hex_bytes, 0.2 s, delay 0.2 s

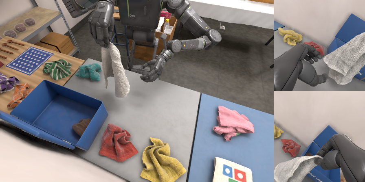R -117 321 429, -7 97 -25, -24 -26 -94, 0, tips 13 37 125, 17 51 126, 4 51 125, -12 47 122, -28 49 109. L 25 524 458, -89 45 -10, -11 1 99, 45, tips 15 -17 124, 21 -77 125, 4 -77 125, -12 -77 122, -28 -80 109. Base. Camera 1514, 0 84 54, 100 0 0

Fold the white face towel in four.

800800800800800800FFF8008008008008008008008008008008008008008008007DA80582186D8607C0873800800800800800800800800800800800800800800800800800800
